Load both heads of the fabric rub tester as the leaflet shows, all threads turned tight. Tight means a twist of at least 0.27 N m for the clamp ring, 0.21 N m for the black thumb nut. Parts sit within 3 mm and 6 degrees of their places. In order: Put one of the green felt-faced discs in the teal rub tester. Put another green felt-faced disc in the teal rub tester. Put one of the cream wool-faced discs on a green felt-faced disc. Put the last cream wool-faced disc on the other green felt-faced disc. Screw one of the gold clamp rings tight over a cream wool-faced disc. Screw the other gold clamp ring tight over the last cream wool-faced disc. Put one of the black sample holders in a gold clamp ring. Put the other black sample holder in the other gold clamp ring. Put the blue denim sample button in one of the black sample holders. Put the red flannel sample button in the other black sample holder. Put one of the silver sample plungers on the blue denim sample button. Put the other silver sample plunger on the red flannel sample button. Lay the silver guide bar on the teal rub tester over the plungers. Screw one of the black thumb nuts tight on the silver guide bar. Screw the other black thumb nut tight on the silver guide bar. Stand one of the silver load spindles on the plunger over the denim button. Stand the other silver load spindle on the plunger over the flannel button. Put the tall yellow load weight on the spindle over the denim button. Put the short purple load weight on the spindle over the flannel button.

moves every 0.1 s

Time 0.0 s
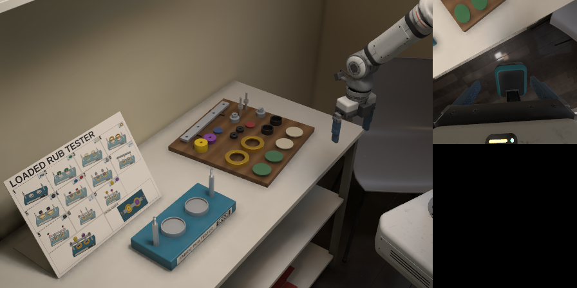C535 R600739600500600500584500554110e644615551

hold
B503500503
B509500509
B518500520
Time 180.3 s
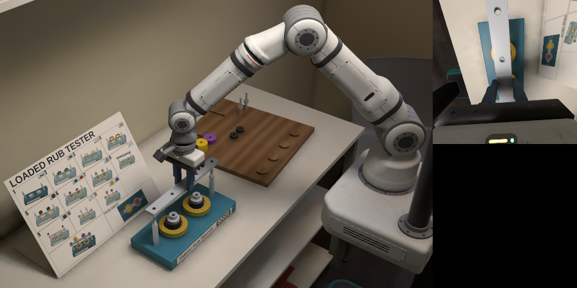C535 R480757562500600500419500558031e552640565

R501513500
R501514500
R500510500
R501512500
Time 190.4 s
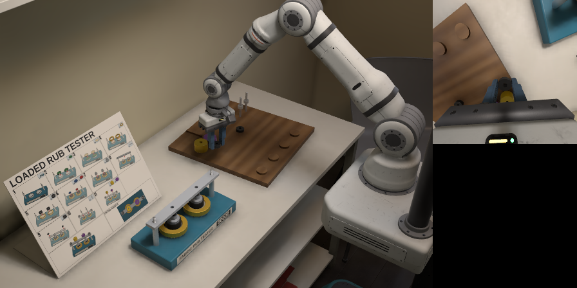C535 R501775633500600500419500441029e555647606

R479487448500486500500
R479487448500486500500
R479487449499486500500
R478487449499486500500
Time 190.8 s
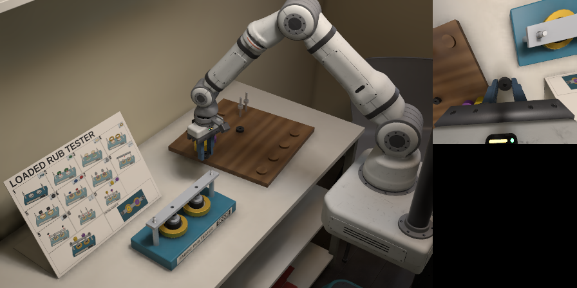C535 R494770614500600500431500428029e553644593

R478487448499486500500
R478487448500486500500
R478487449500485500500
R479487449500485500500
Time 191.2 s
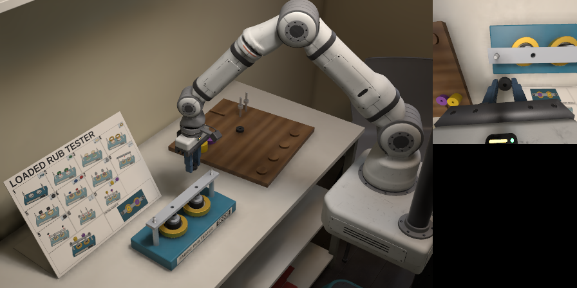C535 R483764590500600501450501414029e551643581

R479487448499486500500
R479487448499486500500
R478488448500486500500
R478488449500486501500
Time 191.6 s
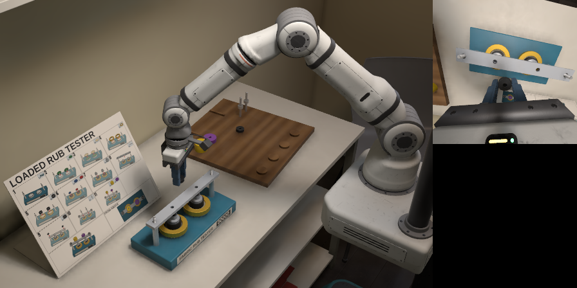C535 R475759568500600501468501405029e549644570

R479488448499486501500
R479487449499486500500
R478487449500486500500
R479488450500486500500
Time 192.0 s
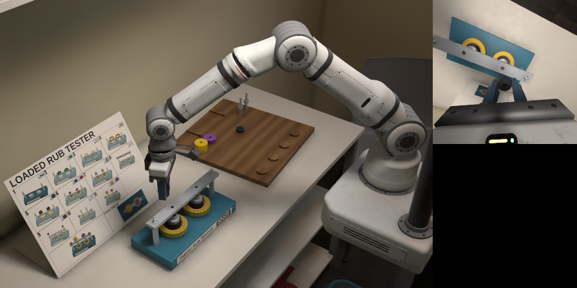C535 R466754547500600500488500401029e546648559

R481491454500488500500
R487501468499491500500
R493511483
R498511494
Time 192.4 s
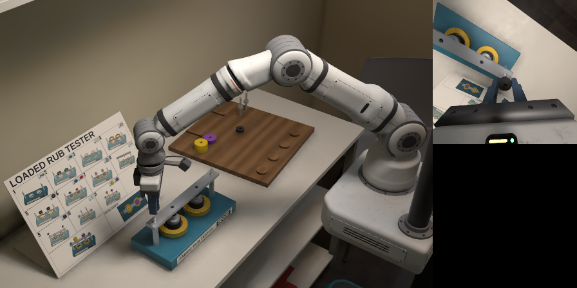C535 R462755536500600500499500400029e542653552

R500504499500500500500
R500500500
hold
hold
hold
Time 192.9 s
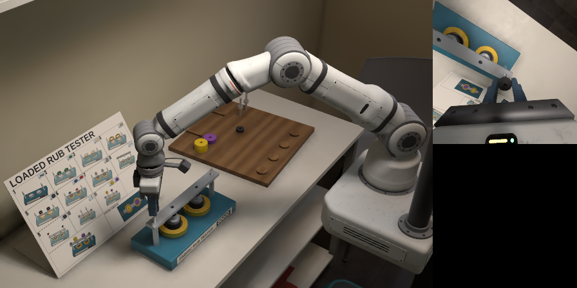C535 R461755535500600500499500400029e542654552

R500508501
R500515501
R500516500
R500510500
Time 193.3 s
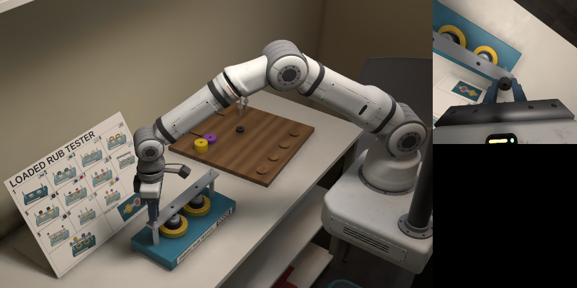C535 R461760536501600500499500400029e540656552

R501508500500500501500
R500509500
R500507500
R500504500500503500500
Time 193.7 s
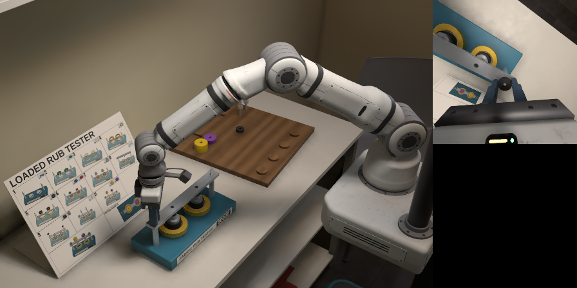C535 R461764536500600500498500400029e540658552

R500501500500523500500
R500501500500544500500
R500501500500556500500
R500501500500559500500
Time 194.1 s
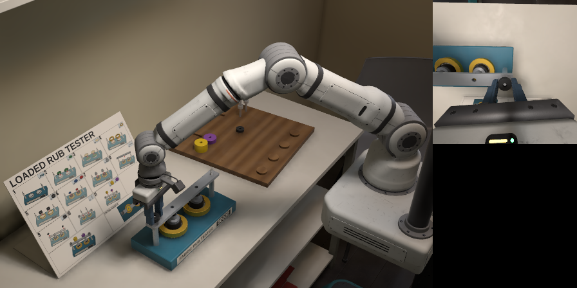C535 R461764536500600500441500419029e539658551

R500501500500559500500
R500501500500559501500
R500501500500559501500
R500501500499559500500
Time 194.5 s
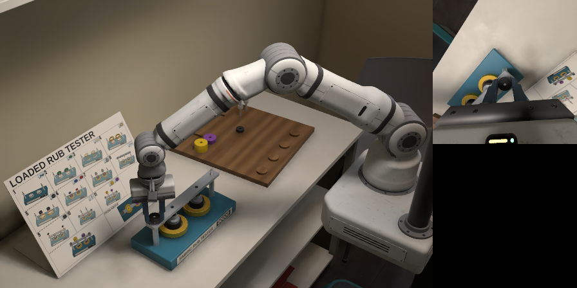C535 R461764536500600500401500489029e539658551

R500501500499559500500
R500501500500559501500
R500501500500559501500
R500501500500559501500
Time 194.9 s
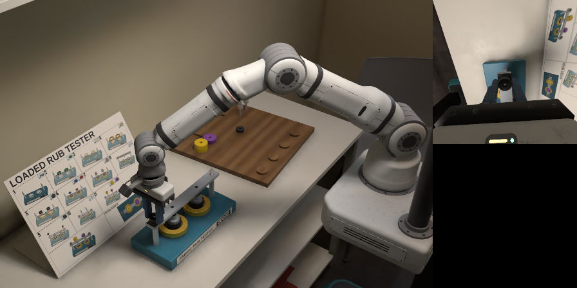C535 R461764536500600500425500566029e539658551

R500501500499559500500
R500501500499559500500
R500501500500559500500
R500501500500558500500
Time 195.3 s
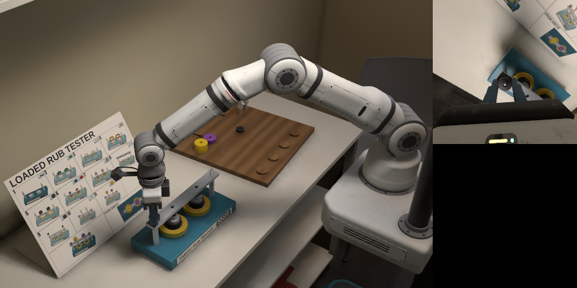C535 R461764536500600500499500600029e539658551

R500501500499558501500
R500501500499559501500
R500501500500559500500
R500501500499559500500
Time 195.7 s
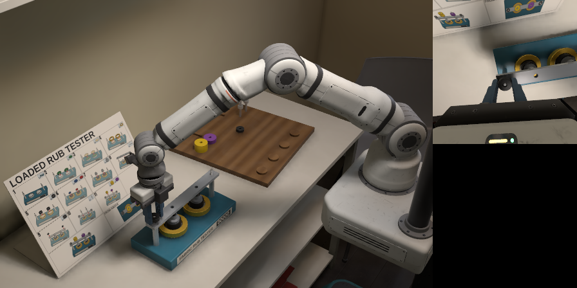C535 R461764536500600500573499568029e539658551

R500501500499559501500
R500501500500559501500
R500501499500558501500
R500501499499558501500
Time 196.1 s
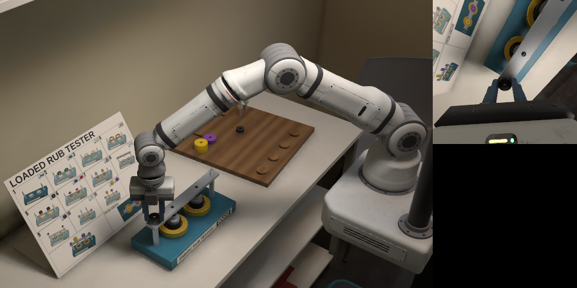C535 R461764536500600500600500492029e539658551

R500501499499559501500
R500500499500559501500
R500500499500559501500
R500500499500555501500
